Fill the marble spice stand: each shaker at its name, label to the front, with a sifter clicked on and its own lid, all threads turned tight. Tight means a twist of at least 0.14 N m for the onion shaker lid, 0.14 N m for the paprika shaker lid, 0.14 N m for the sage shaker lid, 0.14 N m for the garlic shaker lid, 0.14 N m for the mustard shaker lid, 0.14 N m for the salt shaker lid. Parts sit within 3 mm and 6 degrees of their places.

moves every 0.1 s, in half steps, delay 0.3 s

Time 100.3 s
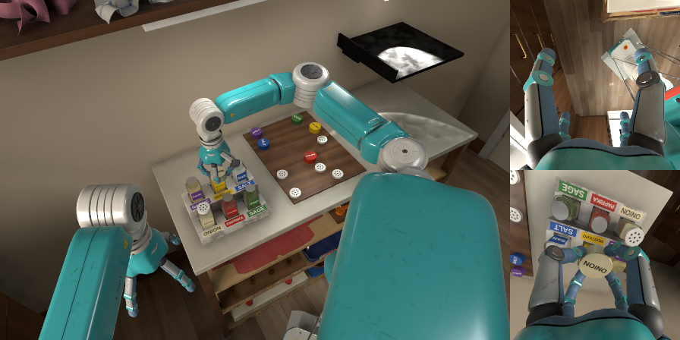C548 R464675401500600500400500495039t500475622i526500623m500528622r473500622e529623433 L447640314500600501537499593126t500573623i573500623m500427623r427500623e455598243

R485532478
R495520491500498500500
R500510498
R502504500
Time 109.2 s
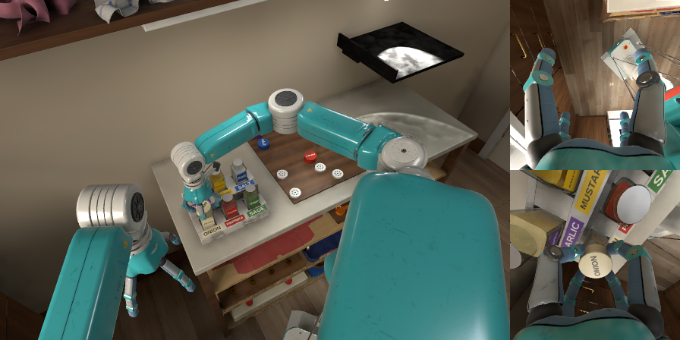C548 R453695387500600500517500401044t500471623i530500623m500529623r473500623e516633422 L447640314501600501537499593126t500573623i573500623m500427623r427500623e454598243

Rt500523489i467500483m500469484r531500483
R502496498500506500500i468500483r530500483
R502496498500518502500
R502496500500528502500
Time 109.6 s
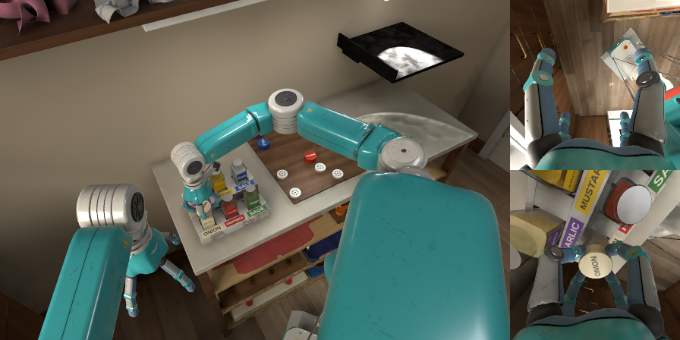C548 R453695387500600500517500401039t500474623i528500623m500527622r475500622e516633422 L447640314501600501537499593126t500573623i573500623m500427623r427500623e454598243

R500496500500536500500m500470484
R500496498500542500500
R502496498502542500500
R502496500500542502500
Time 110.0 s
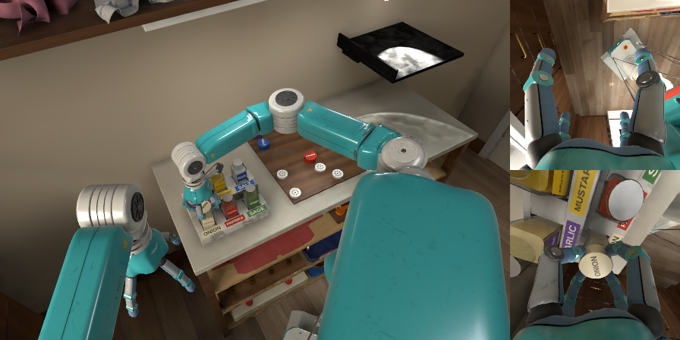C548 R453695387500600499502499400039t500474623i528500623m500527622r475500622e517633422 L447640314501600501537499593126t500573623i573500623m500427623r427500623e454598243

R502496498500542502500
R502496498500542500500e496494497
R500496498500544500500
R500496498500538500500
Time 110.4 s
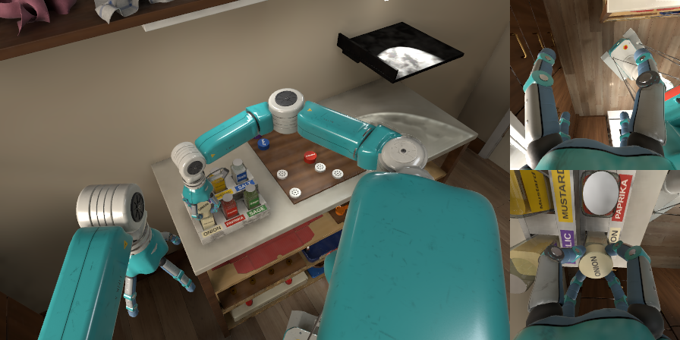C548 R453695387500600499471499404039t500474623i528500623m500527622r475500622e517633422 L447640314501600501537499593126t500573623i573500623m500427623r427500623e454598243

R502496498500482500500
hold
hold
R502496500
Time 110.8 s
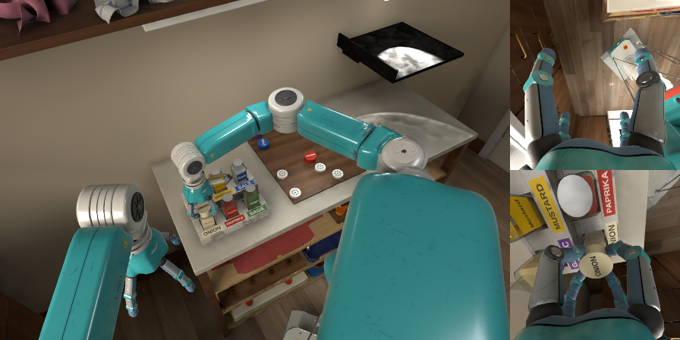C548 R453695387500600500449500414039t500474623i528500623m500527622r475500622e516633422 L447640314501600501537499593126t500573623i573500623m500427623r427500623e454598243

hold
Rt500511496i483500494m500483494r516500494
Rt500499500i499500500m500499500r501500500
Rt500498500i501500500m500501500r499500500
Rt500498500i502500500m500503500r498500500
Rt500498500i502500500r498500500
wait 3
R502488500t500497500i502500500m500503500r496500500
